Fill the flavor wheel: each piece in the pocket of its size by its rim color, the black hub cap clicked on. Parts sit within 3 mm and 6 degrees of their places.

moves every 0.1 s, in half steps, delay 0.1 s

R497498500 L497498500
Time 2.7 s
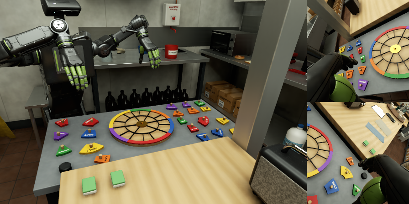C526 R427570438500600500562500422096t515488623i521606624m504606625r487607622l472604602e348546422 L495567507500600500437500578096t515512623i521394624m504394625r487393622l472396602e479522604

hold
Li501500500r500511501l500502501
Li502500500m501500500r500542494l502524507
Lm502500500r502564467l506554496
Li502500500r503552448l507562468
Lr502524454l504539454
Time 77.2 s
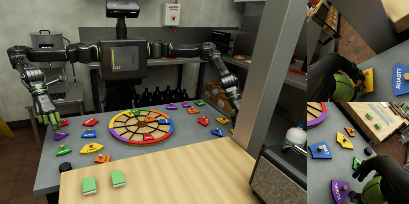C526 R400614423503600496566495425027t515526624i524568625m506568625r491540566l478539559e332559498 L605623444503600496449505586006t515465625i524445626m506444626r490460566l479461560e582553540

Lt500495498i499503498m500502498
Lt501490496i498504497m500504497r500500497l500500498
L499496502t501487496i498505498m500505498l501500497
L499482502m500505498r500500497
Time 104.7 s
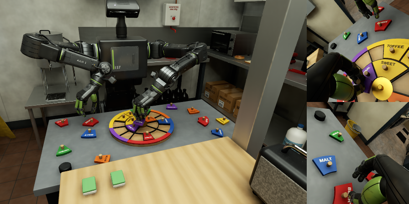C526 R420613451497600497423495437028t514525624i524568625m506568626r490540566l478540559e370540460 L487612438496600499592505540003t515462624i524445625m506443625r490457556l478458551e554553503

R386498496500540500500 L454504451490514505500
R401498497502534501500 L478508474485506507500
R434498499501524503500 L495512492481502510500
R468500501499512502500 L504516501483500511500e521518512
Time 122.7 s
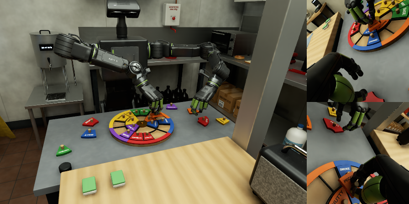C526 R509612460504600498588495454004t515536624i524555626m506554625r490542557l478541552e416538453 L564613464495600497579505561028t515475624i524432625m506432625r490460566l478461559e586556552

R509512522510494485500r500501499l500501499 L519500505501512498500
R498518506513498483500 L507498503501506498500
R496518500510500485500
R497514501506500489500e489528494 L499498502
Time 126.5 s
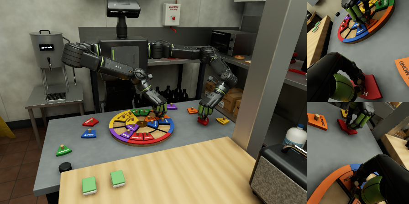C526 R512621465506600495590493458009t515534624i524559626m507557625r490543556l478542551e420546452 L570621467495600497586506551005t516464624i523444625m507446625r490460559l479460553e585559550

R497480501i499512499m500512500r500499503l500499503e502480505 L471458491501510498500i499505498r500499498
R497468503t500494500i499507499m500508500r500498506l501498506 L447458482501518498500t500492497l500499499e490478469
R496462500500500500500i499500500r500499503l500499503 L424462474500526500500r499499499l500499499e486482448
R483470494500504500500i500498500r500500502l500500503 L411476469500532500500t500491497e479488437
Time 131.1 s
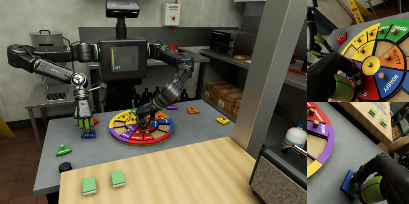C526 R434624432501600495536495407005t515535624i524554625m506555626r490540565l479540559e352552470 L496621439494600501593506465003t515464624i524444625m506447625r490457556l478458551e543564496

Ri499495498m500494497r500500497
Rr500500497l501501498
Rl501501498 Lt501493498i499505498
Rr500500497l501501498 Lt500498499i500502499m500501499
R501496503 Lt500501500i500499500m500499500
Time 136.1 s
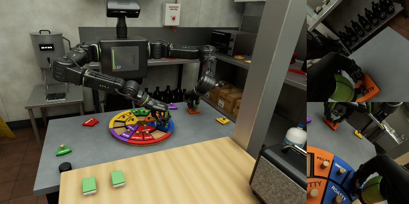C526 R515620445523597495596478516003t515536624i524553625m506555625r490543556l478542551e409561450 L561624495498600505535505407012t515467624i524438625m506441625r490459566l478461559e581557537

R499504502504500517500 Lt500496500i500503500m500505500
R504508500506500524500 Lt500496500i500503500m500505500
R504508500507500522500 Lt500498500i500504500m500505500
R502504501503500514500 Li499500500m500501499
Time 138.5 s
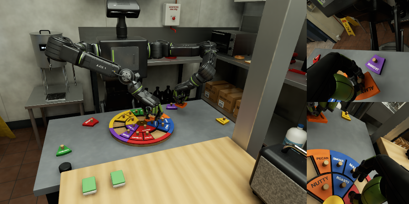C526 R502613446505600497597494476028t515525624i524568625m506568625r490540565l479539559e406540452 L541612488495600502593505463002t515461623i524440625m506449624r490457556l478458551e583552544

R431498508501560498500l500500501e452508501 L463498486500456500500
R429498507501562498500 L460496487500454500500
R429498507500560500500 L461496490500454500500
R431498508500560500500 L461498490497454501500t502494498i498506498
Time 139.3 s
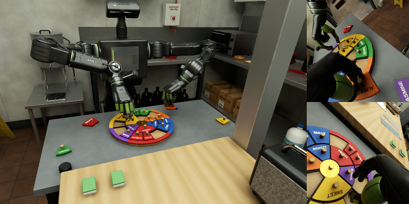C526 R472613450504600494542493409028t515525624i524568625m506568625r490540566l479539560e390542453 L525612481495600499595505531001t515461624i524441625m506449625r490457556l478458551e585552551

R429500507501560503500 L462498488500454500500
R426500509501560503500 L462498488500454500500t502493498
R426498509501562503500e502492501 L462496488498454499500t502495499i498506498m500498500
R429500507502560501500e503492503 L461498490500454500500
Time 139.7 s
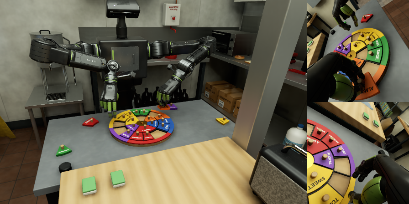C526 R454613451501600494492494400028t515525624i524568625m506568625r490540566l479539560e389542453 L517612478496600497576505565002t515462624i524441625m506449625r490457556l478458551e584544549

R431500508501558503500e496500500 L461498490500456500500t502493498m500499500e487484467
R431500508501560503500e489506502 L464498488500456500500t502494498e491506462
R430498510502560501500e487498506 L466498487500458500500
R433498509501558503500e486480508 L474500490503468497500
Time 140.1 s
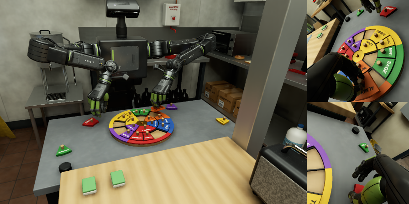C526 R441613453499600495455495411028t515525624i524568625m506568625r490540566l479539560e387542454 L510612476497600496555505583003t515462624i523441625m506448625r490457556l478458551e582542544

R437498508501554503500e486478510 L481506493509478493500
R453500506501540503500e483488506 L489512496514488490500
R471502504500524500500 L495518496517496489500
R486500503500514500500 L499518497514500490500
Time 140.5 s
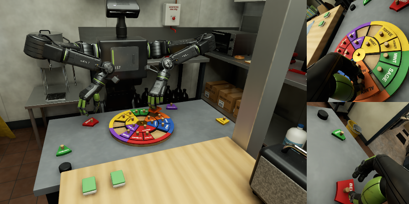C526 R429614454496600496428495431028t515525624i524568625m506568625r490540566l479539560e383539456 L506614474503600504543495590003t515462624i523441625m506448625r490457556l478458551e578541534

R492500504 L500514500508500495500
L501508503503500497500
R501498503500500500500
R501498503
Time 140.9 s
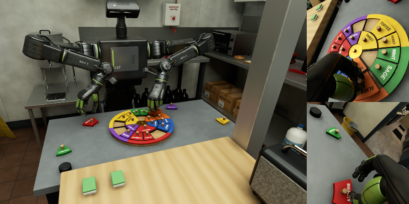C526 R428614454496600497425495435028t515525624i524568625m506568625r490540566l479539560e382539456 L506617474507599510543488590003t515462624i523441625m506448625r490457556l478458551e575540530

hold
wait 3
R501498503 L501498503
hold
hold
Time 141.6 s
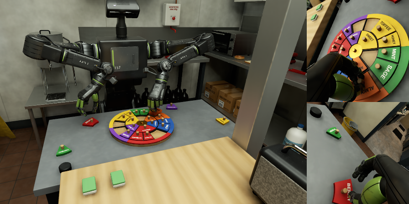C526 R428614454496600497425495435028t515525624i524568625m506568625r490540566l479539560e382539456 L507617474507599510543488590003t515462624i523441625m506448625r490457556l478458551e575540530

hold
R506516502t500504500i500496500m500496500 L497502501500496500500
R509534504 L496506500501492503500
R509540504i500496500m500496500 L496510500
R506536500t500503500i500496500m500496500 L498510499
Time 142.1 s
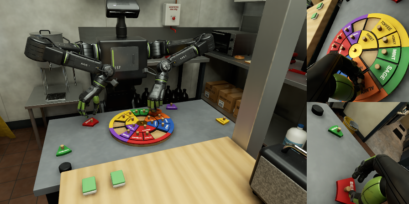C526 R429618455496600497425495435022t515528624i524565625m506565625r490540566l479539560e384542454 L506618474506599511540488591003t515462624i523441625m506448625r490457556l478458551e575541529

R504524501t500503500i500496500m500496500 L496504499
R499514502i500496500m500496500 L493500495
Rt500503500i500496500m500496500 L494498493
R499500502t500503500i500496500m500496500 L496500494497500501500
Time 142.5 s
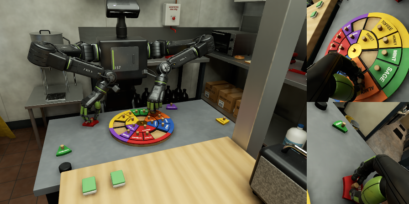C526 R430624454496600497425495435014t515531624i524560625m506560625r490540566l479539560e387546453 L505619473505599511540488591003t515462624i523441625m506448625r490457556l478458551e574542527

Rt500503500i500495500m500496500 L500502500487500506500
Rt500503500i499495500m501496500 L504506508478500513500
Rt500503500i499495500m501496500 L503508510478500513500t502491497
Rt500499500i500495500m500501500 L503506510486500510500t502489497
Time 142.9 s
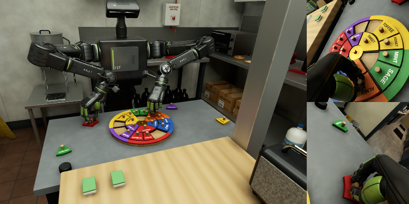C526 R430624455496600497425495435007t515534624i524555625m506556625r490540566l479539560e387546453 L505621473499600501540500592003t515463624i523442625m506448625r490457556l478458551e578548533

Rt500503499i500499499m499499499l500500499 L502502505492500504500t502491498m500499501
Rt500508498i499498499m499497498r500500498l500500498 Lt502491497i499506498m500501500
Rt501509498r500500497l501500497 L499500502500500500500i499507498
Ri499498499m500496499 Lt502491497
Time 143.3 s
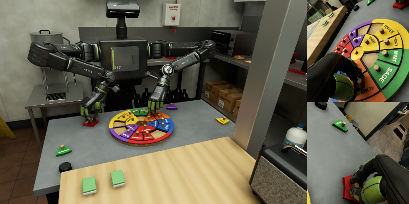C526 R430624455496600497425495435005t515535624i524554625m506556625r490540565l478539559e387546453 L506621473497600495540506591003t515462624i523441625m506448625r490457556l478458551e580550535

R499496502t500507498i499496498m500495498r500500497l501501497 Lt501493498i499505498
R499484502r500500497 Lt500498499i500502499m500500499
R499470502l500500498 L497498501t500501500i500499500m500499500
R506462500500492500500i500497499r500500497l500500498e495470507 Lt500503500i500497500m500496500
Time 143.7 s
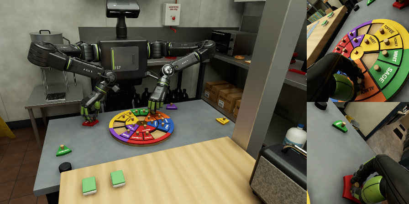C526 R430623454496600497425495435004t516536624i523553625m506556625r490540562l479540556e387545453 L506621473496600496540506592003t515462624i523441625m506448625r490457556l478458551e580550535

R516458497500482500500 L499494502t500505500i500495500m500494500e495490496
R533458493500466500500r500501497l500501498 L499488502t501512500i500489500m500483500r500502504l501502503
R549464489500450500500 L499480502t501510500i500493500r500501504l500501503
R559478484500442500500 L499470502m500491501r500502507l500501504
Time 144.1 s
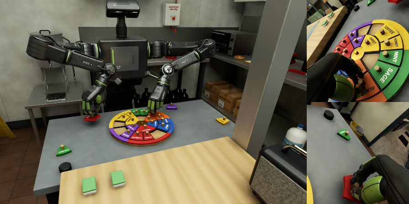C526 R434614453497600496435495425004t515535624i524553625m506556625r490540559l479540553e386539455 L506620473497600496540505592015t515468624i524436625m506441625r490458557l478458552e579548535

R562492483500438500500r500501499l500501499 L499462502t500502501l500501502
R562498483500436500500e501490503 L502472505500502500500r500500504l501502504
R561500485500436500500t500509497i499497499m500494497r500501499l500501499e495490502 L507486511500504500500r500500502l501501504
R561498485501436498500t500510497e492498504 L516494521500508500500r500500502
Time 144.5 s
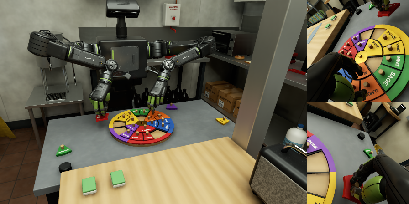C526 R448612449498600495475495403004t515535624i524553625m506556625r490542557l478541552e388536455 L506614474497600495541506591029t515475625i524431625m506432626r490460563l478460556e580544537

R562498483501436498500t500511497i499496499m500493497r499501499e489504502 L523498530500510500500
R562498483501436498500t500510497l500500499e489506502 L526498533500512500500r500500501l500500501
R562500483501436498500e491508501 L528498534501514498500r500500501
R562500483501436498500r500501499e496504500 L528498534500514500500
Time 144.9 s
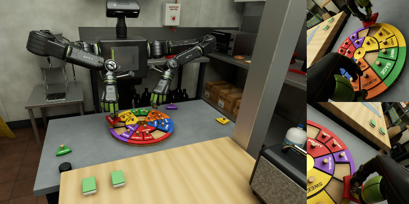C526 R462612446500600495523495403003t516536624i524553625m507556625r490542556l478542551e387536455 L511613479496600496547506588028t515475625i524431625m506432626r490459565l479461559e583544546

R562500483501436498500e498504499 L527498536500514500500
R562498483501436498500e505502498 L529498537500514500500e513524563
R562498483501436496500e516498497 L527498536500514500500e511528562
R562498483501436496500e529492496 L528498534501514498500e508526559
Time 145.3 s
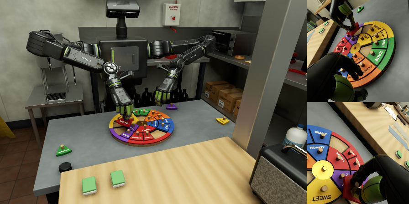C526 R476612442502600496566496425003t516536624i524552625m507556625r490543556l478542551e387536455 L517613487496600496556506583028t515475625i524431625m506432626r490460566l478461559e586547559

R560498482501438498500 L528498534501514498500e506528558
R556498482501444498500 L525500531500514500500
R551498485501450498500e533530487 L522500527500512500500
R549498484499450497500e521576478 L520498527501512498500
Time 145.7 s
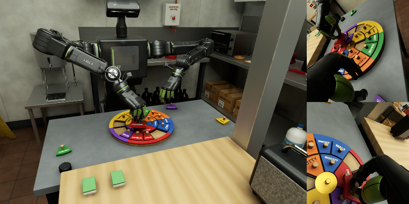C526 R489612438504600498592496462003t516536624i524552625m507556625r490543556l478542551e395534454 L523613494496600496564506576028t515475625i524431625m506432626r490460566l478461559e587552572

R551498485499444497500e528598476 L521496529501512498500
R552496486501442498500e554590482 L523496530500512500500
R554496486500442500500 L525498531500512500500
R553498490497444497500 L523500530500512500500
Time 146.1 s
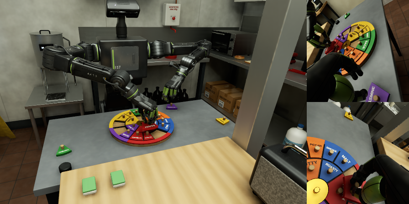C526 R501612434505600501600495501003t516536624i524552625m507556625r490543556l478542551e403551450 L528613500496600496571505571028t515475625i524431625m506432626r490460566l478461559e586556582

R537502493492458493500 L516500521500508500500
R518510496487476489500 L507500511500506500500
R503516499484490485500 L500500506
R496522500484498485500
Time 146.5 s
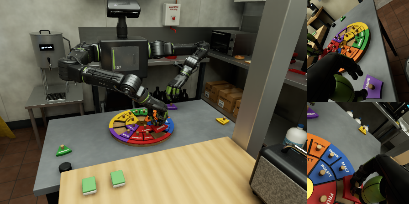C526 R510614432510599496594492532003t516536624i524552625m507556625r490543556l478542551e413562450 L533614504495600496576506565028t515475625i524431625m506432626r490460566l478461559e585559588

R495520502489500489500
R497514503494500493500 L499498502
hold
hold
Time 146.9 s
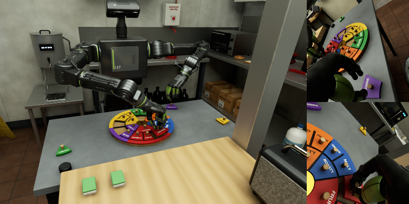C526 R510617432517598490593488533003t516536624i524552625m507556625r490543556l478542551e410564450 L533614505496600497576506565028t515475625i524431625m506432626r490460566l478461559e584559588

hold
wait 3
R496498500 L496498500
hold
hold
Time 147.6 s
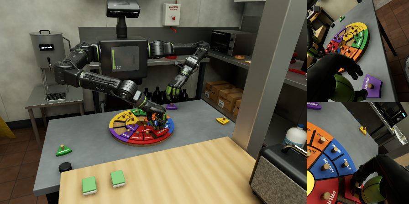C526 R510618432517598489593488533003t516536624i524552625m507556625r490543556l478542551e410564450 L533614505496600497576506565028t515475625i524431625m506432626r490460566l478461559e585559588

R497498501498500499500 L497500503t500497500i500499501m500502500
R495500502494502493500e490492498 L494514504t500493500i500503501m500506500
R492504505489506489500 L493532506
R492506505490504492500 L493538506t500494500i500506500m500506500
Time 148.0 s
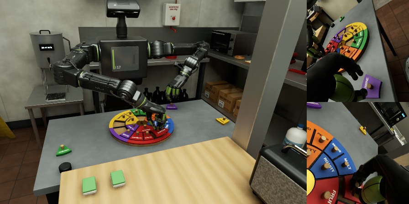C526 R509618432520597486593486533003t516536624i524552625m507556625r490543556l478542551e407563450 L532616505495600497576506565022t515471625i524432626m506435626r490460566l478461559e585559588

R495506502 L493536506t500494500i500507500m500506500
R494504504 L497526503t500494500i500507500m500506500
R493500506 L499514502t500494500i500507500m500506500
R490498509 L497504501t500494499i500507499m500506499
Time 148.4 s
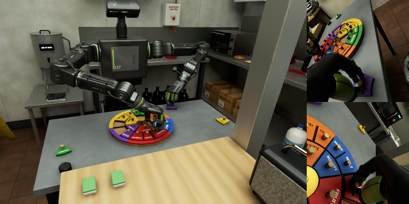C526 R508619432522596483593485532003t516536624i524552625m507556625r490543556l478542551e405563450 L532623506496600497576506565009t515465625i524439626m506441626r490460566l478461559e585559587

R490498509502500501500 Lt500498499i500502499m500501499
R496502500510500508500 L497500501t500493497i499503498m500502498r500500499
R502506494519500518500 Lt501489496i499504498m500504498r500500497l501500497
R504508495519500518500 Lt501487496i499506498m500505498
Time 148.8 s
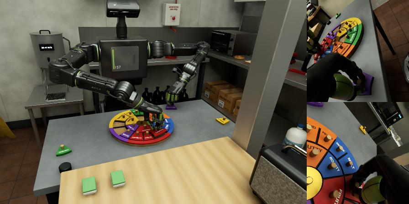C526 R507620433520597485594486532003t515536624i524552625m507556625r490543556l478542551e405563450 L532624506496600497576505565005t515463625i524442626m506444625r490460566l478461559e585559587

R503506497512500513500t501510496i499498499m499492496 Li499507498r500500497
R500502500506500507500 Lr500500497l501500498
Ll501500498
Lr500500497l500500498
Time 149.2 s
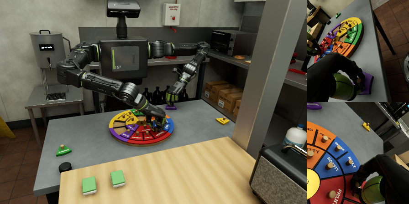C526 R508621432510599495595492530003t515536624i524552625m506556625r490543556l478542551e412564450 L532624506496600497576505565003t516461624i525442626m506445625r490460562l479461556e585559587

Lr500500497l500500498
Rt501508498m500494497 L497496501
Rt500503499i500499500m500498499 L497484501m500504498r500499497l500499498
R497496501t500499500i500501500m500501500 L496468500
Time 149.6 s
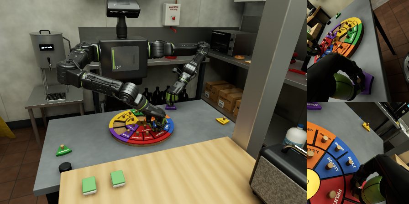C526 R508621432510599495595492530003t515536623i524552625m506556625r490543556l478542551e412564450 L532624506496600497576506565002t515461624i525442626m506445625r490460559l479461554e585559587

Rt500497500i500504500m500503500 L489460494501504498500
R497492501t500495500i500506500m500505500 L481458482501508498500t501490496i498508497r500499499l500499499
R497486501t500488500i501516500m500512499r500498504l501499504 L465458463500516500500
R497480501t500492500i500513500l500499503 L449464447500522500500
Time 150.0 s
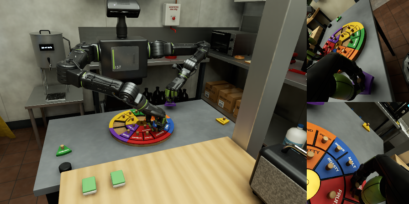C526 R508621432510599496595492530009t515533624i524556625m506559625r490543556l478542551e412564450 L530616504496600497577505563002t515461624i525442626m506445625r490459557l479459552e585558584

R496470499t500496500i500509500m500507500r500498507l501498506 L443478436500526500500r499499499l500499499
R494462498m500501501r500500504l500499503 L439492434500528500500
R484472498500508500500t500500501r500500504 L437498434499528502500
R466486494501516498500r500500502l500500502 L437498436497528501500
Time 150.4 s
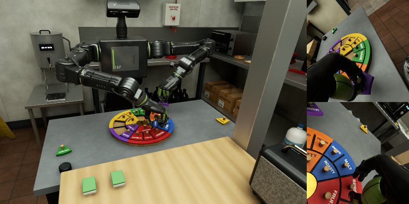C526 R508614432510599495595492530028t515526624i524568625m506569625r490541562l478540556e410560450 L517612489496600498589505545002t515461624i525442625m506445625r490458556l478458551e585550553

R435494480503532499500r500500502e430476499 L437496436498528499500e466492387
R406498471504548500500r500500502e406464505 L435496433498528499500e458496390
R389498465504556500500l501500502e396460514 L435498433500528500500e453506397
R384498463505558498500r500499501e398462521 L437498434500528500500e445514402
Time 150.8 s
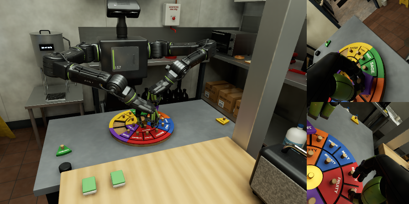C526 R492613427509599495600491502028t515525625i524568625m506568626r490541565l478539558e391553451 L503612474495600499597505525002t515461624i525442625m506445625r490458556l478458551e577549529

R384498463504560500500r500499501 L439498434497528501500e440514409
R385498465504560500500 L439498434497528501500
R387498466504560500500 L441498435500528500500
R386498463504562501500 L439498434500528500500
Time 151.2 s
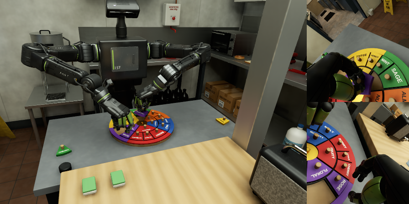C526 R470613420508599494593490463028t515525625i524568625m506568626r490540566l479539559e375547456 L491612461495600500600505506002t515461624i525442625m506445625r490458556l478458551e566552514

R386498463504562501500 L440498433497528501500
R386498463504560501500 L442498433497526501500e399514432
R387496464504560501500 L445498437498526499500
R389496465504560501500e458508531 L451498443498524499500
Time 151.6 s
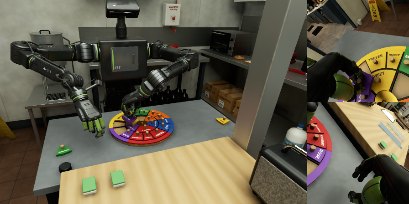C526 R444614411505600494567492426028t515525625i524568625m506568626r490540566l479539559e359548465 L478612446494600502599506484002t515461624i525442625m506445625r490458556l478458551e547557498

R394496464501558503500e466502528 L465502461493516506500
R405498469501552503500 L483508477489510513500
R435498480501536503500 L497514490487504517500
R464498488501522503500 L502516501489500517500
